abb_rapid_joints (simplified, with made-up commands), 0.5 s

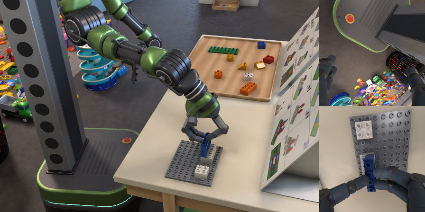R joints 34 18 72 20 -50 150, 572 -519 811, 7 -2 -100, -98 20 -7, 6, tips 0 -13 129, 12 10 131, -12 10 131. L joints 11 0 40 12 -109 18, 143 211 592, -50 -10 -86, -74 -47 48, 126, tips 0 75 145, 12 -74 147, -12 -74 147. Torso joints 670. Base. Camera 593 -1336 1478, -14 82 -56, 99 13 -6
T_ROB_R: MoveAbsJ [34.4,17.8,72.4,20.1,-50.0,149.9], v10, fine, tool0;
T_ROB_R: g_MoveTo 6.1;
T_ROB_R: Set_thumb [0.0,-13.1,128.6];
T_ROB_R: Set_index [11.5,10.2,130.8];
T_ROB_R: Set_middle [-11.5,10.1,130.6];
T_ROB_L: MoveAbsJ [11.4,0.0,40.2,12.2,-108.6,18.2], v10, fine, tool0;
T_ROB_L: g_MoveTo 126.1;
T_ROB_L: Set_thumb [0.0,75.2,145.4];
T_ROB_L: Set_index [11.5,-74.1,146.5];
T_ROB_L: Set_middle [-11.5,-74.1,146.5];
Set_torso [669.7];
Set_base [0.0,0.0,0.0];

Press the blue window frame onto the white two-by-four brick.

T_ROB_R: MoveAbsJ [34.0,17.4,73.7,19.9,-51.2,150.3], v20, fine, tool0;
T_ROB_R: g_MoveTo 13.2;
T_ROB_R: Set_thumb [0.0,-17.2,128.8];
T_ROB_R: Set_index [11.5,14.3,131.0];
T_ROB_R: Set_middle [-11.5,14.3,130.9];
T_ROB_L: MoveAbsJ [11.4,-0.1,40.3,12.1,-108.6,18.2], v10, fine, tool0;
